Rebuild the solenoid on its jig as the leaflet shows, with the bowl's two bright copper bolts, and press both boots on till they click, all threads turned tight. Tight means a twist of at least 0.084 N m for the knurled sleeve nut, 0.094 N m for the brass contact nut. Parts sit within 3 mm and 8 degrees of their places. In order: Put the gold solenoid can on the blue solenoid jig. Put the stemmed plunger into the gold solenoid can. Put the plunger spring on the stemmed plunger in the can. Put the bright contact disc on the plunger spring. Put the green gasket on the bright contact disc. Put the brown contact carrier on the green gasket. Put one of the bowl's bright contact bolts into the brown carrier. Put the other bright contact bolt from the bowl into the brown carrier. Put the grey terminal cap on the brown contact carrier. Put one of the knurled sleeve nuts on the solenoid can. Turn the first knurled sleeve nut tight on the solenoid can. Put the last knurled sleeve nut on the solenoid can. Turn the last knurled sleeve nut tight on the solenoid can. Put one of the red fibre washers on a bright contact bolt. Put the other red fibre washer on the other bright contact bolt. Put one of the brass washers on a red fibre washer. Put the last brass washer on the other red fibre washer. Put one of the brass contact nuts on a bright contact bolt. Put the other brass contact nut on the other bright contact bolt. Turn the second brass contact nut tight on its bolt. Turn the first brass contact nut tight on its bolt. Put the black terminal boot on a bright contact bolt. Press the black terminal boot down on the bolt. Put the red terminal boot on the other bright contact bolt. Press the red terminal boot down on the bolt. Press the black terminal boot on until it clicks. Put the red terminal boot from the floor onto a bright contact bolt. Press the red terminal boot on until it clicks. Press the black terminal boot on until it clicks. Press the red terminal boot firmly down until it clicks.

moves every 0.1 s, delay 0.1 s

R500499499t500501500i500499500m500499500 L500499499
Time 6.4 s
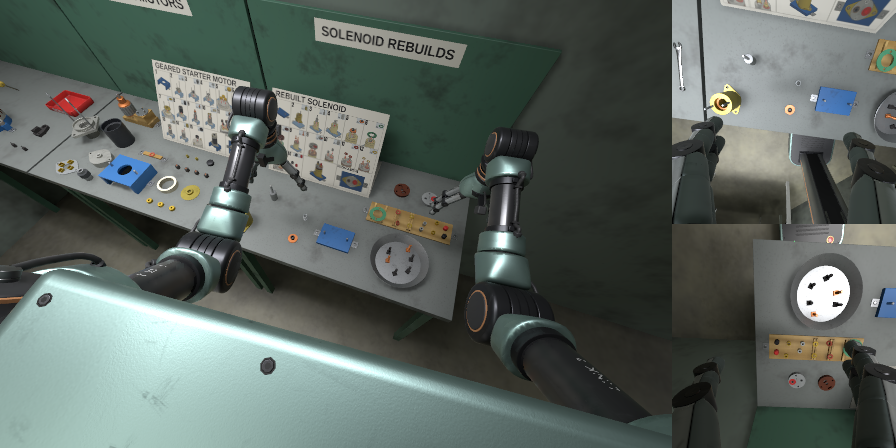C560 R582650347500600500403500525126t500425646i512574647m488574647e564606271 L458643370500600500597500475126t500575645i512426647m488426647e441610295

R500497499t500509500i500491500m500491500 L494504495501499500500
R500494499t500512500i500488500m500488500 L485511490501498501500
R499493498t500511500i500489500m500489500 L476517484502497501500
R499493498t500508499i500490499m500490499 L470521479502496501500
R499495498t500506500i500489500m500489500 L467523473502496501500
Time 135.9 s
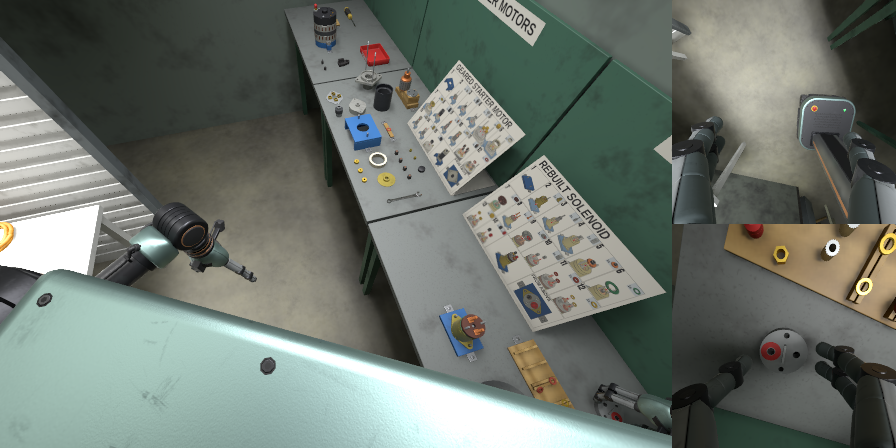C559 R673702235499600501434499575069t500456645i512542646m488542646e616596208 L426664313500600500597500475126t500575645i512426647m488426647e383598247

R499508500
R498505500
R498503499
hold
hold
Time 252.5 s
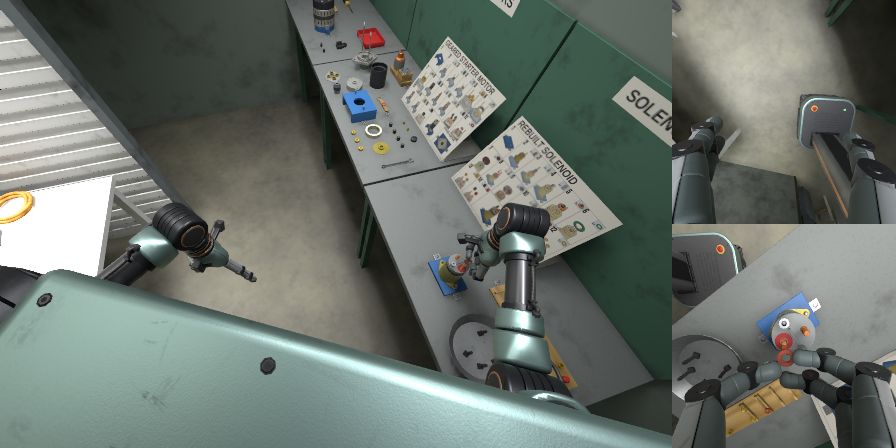C560 R591672320500600502525498597004t500489629i512516631m488503629e571620242 L426664313500600500597500475126t500575645i512426647m488426647e383598246

R501507499497500505500
R501509498497500506500
R501510498497500506500
R501508498498500504500
R500505499
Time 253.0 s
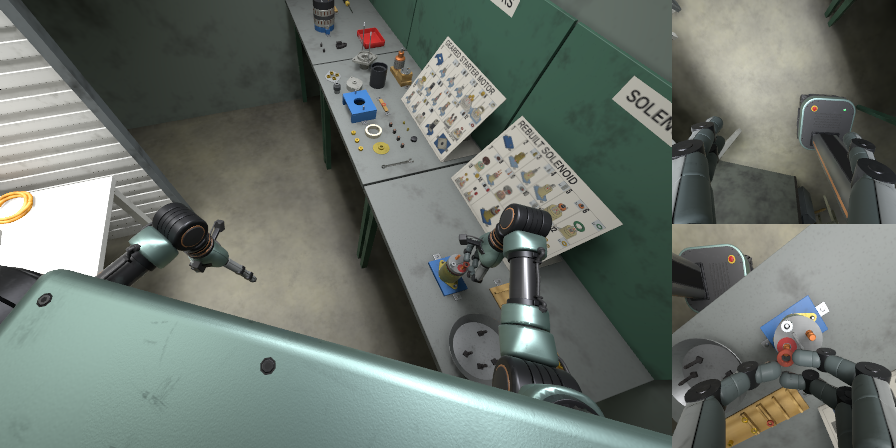C560 R591677320491600497525505597004t500489629i512516631m488503629e574618245 L426664313500600500597500475126t500575645i512426647m488426647e383598246

R500505499
R500505499
R500504499
R500504499
hold
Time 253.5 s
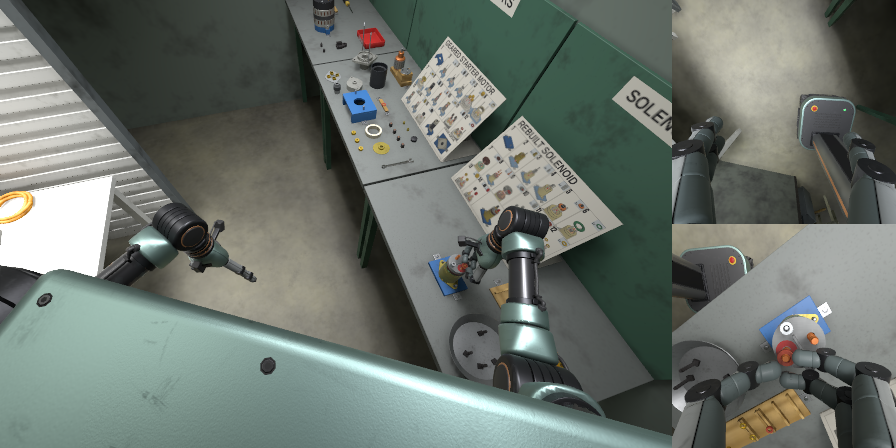C560 R591679320491600497525505597003t500489629i512516631m488503629e574618245 L426664313500600500597500475126t500575645i512426647m488426647e383598246

hold
hold
Rt500501499i500498499
Rt500500499i500499500
Rt500498500i500502500m500502500
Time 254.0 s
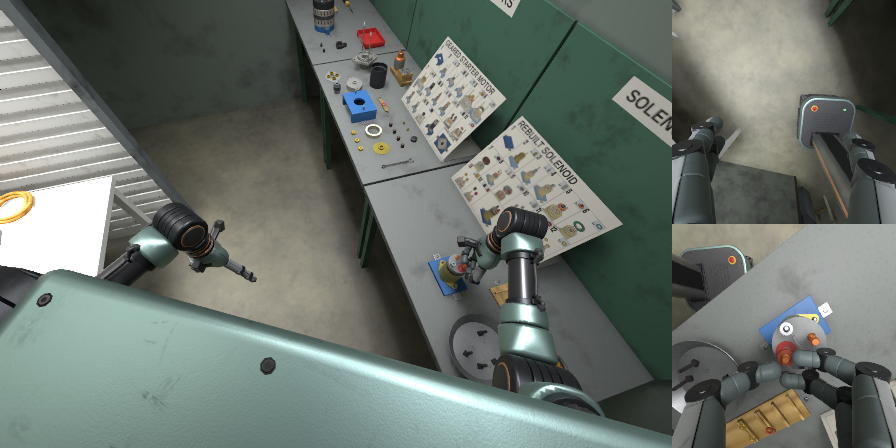C560 R591680320491600497525505597004t500488629i512516631m488503629e574618245 L426664313500600500597500475126t500575645i512426647m488426647e383598246

Rt500497500i500503500m500503500
Rt500496500i500505500m500505500
Rt500493500i500507500m500513501
Ri500504500m500513501
Ri500499500
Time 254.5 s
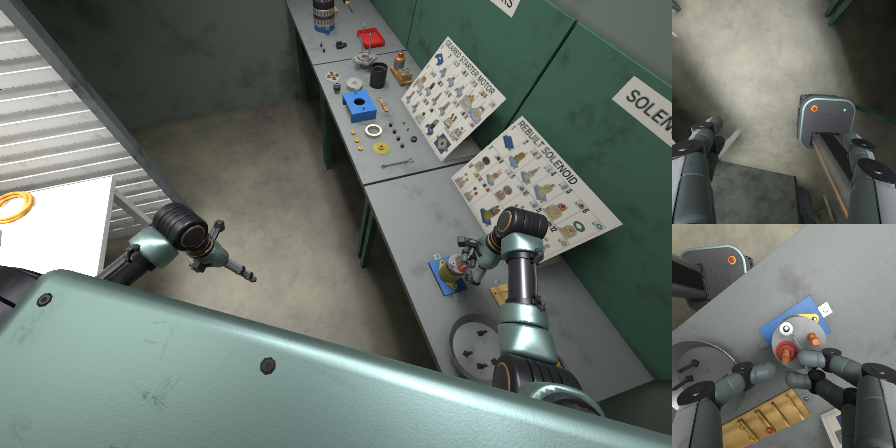C560 R591680320491600497525505597019t500482629i512522631m488513630e574618245 L426664313500600500597500475126t500575645i512426647m488426647e383598246

Ri500497500
hold
Rm500502501
hold
Rm500502501
R500500499
hold
Rm500502501
R500499499t500498500i500502500m500505501
R501495499
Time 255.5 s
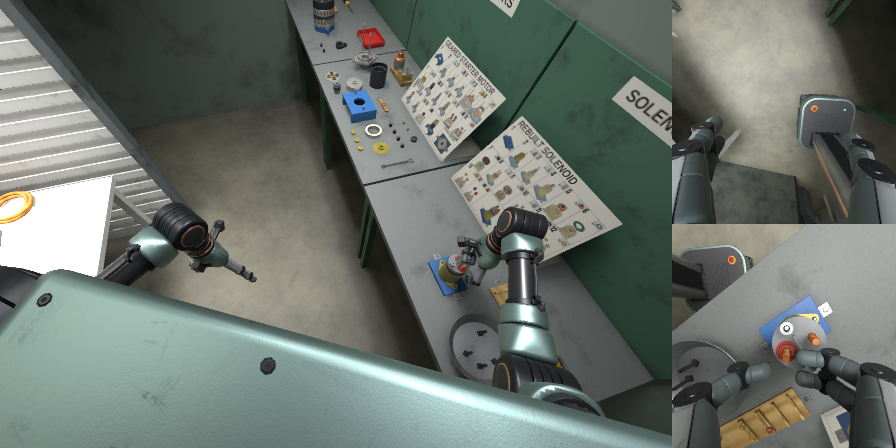C560 R591680320491600497525505597022t500480629i512519631m488518630e574618246 L426664313500600500597500475126t500575645i512426647m488426647e383598246

R503491498500499500500m500505500
R514496492501496500500m500502500
R527505485501494499500m500499500
R538512480502491499500m500498500
R544516478502490499500
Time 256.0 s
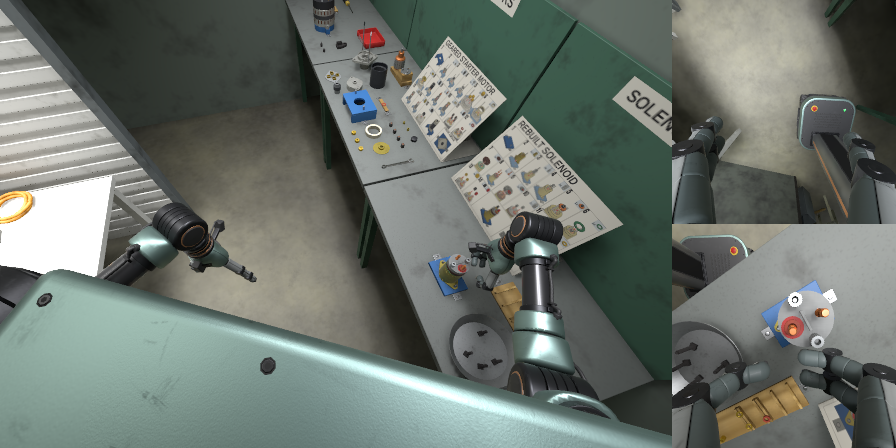C560 R599680316492600498519504598027t500478629i512521631m488522631e579618242 L426664313500600500597500475126t500575645i512426647m488426647e383598246

R546518477502489498500
R547518477502489497500
R545518478502489497500
R545518477502489498500
R541516479502490498500
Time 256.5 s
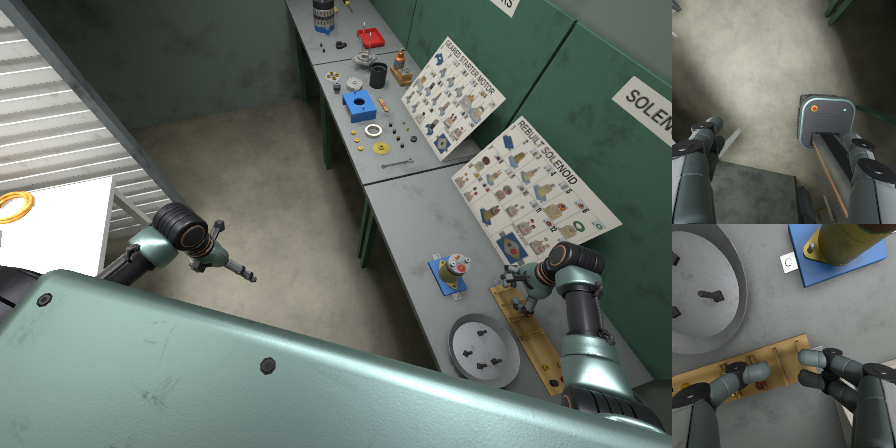C560 R625690304496600500498500600026t500478629i512521631m488521631e593614234 L426664313500600500597500475126t500575645i512426647m488426647e383598246

R538514481502491498500
R531511484501493498500
R523509487501495498500
R512508493501497499500
R505506497
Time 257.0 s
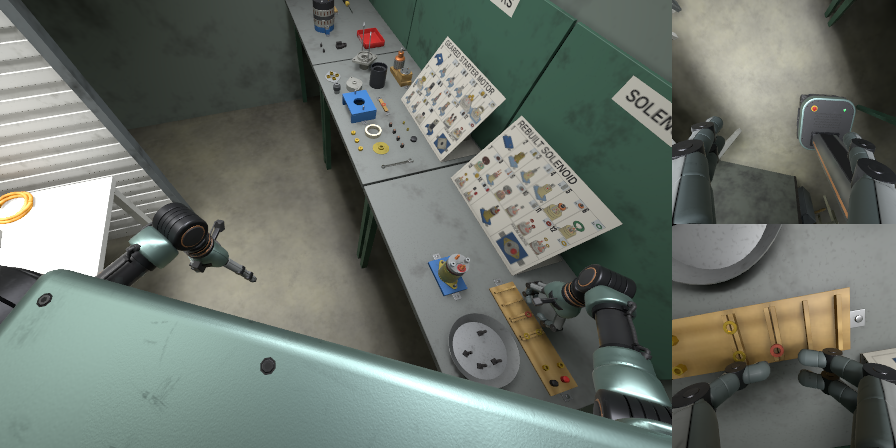C560 R642698295499600502484498599026t500478629i512521631m488521631e601609233 L426664313500600500597500475126t500575645i512426647m488426647e383598246

R500503500
hold
R499499499
hold
hold
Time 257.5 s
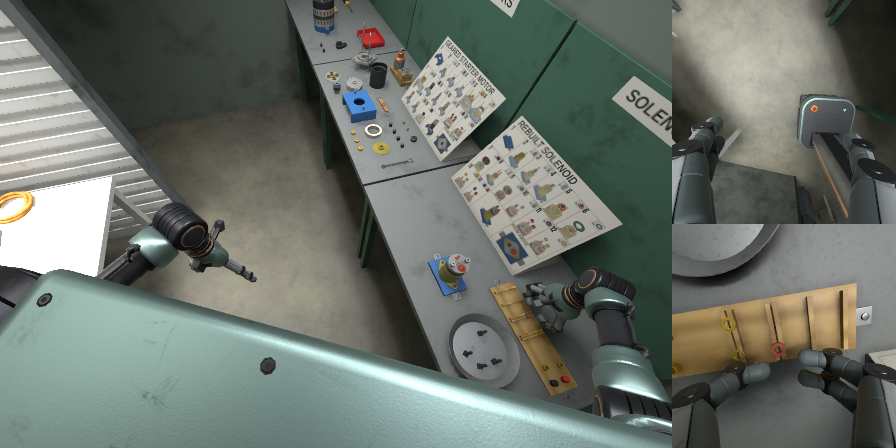C560 R642699295499600502484498599026t500478629i512521631m488521631e601609234 L426664313500600500597500475126t500575645i512426647m488426647e383598246

hold
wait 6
R499504497500500499500
R499509495
R499512496
R500513498
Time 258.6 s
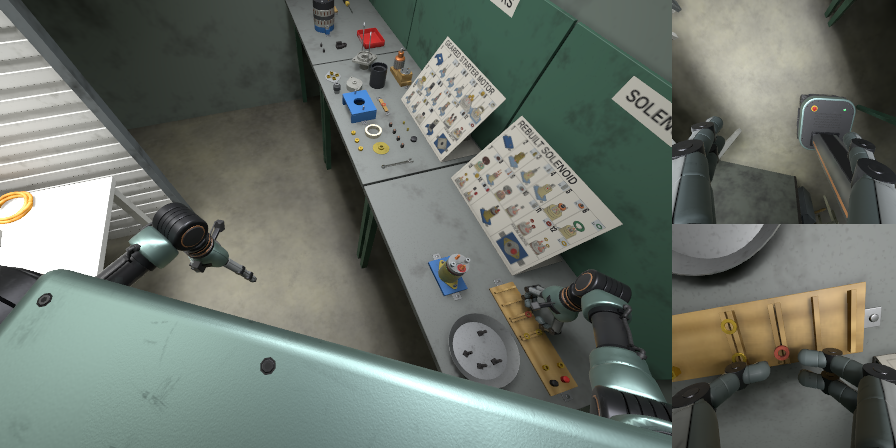C560 R642703294500600502484498599026t500478629i512521631m488521631e600610235 L426664313500600500597500475126t500575645i512426647m488426647e383598247

R500510500
R500506500500500499500
R499502499
hold
hold
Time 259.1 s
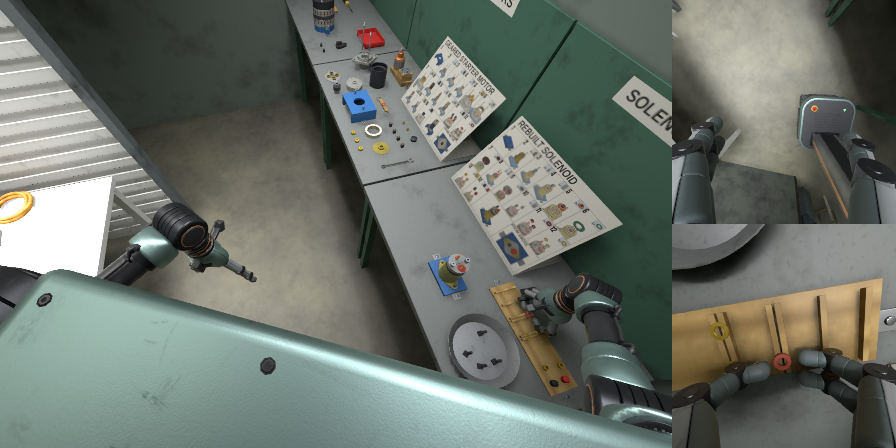C560 R642706294500600502484498599026t500478629i512521631m488521631e599610237 L426664313500600500597500475126t500575645i512426647m488426647e383598246

R500499499
Rt500504500i500496500m500496500
Ri500495500m500495500
Rt500504500i500495500m500495500
Rt500503500i500495500m500495500
Rt500503500i500495500m500495500
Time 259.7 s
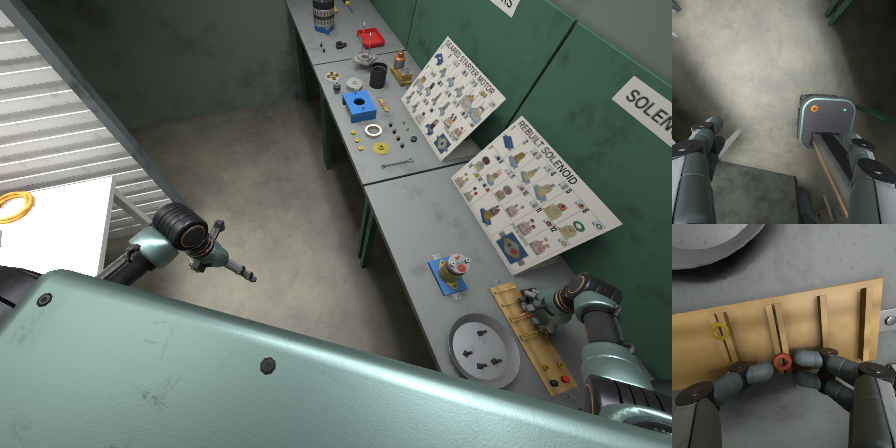C560 R642706294500600502484498599018t500482629i512517631m488516631e599610237 L426664313500600500597500475126t500575645i512426647m488426647e383598246

Rt500503500i500495500m500495500
Rt500503500i500495500m500495500
Rt500501500i500498500m500495500
Rt500499500i500500499m500495500
Rm500495500
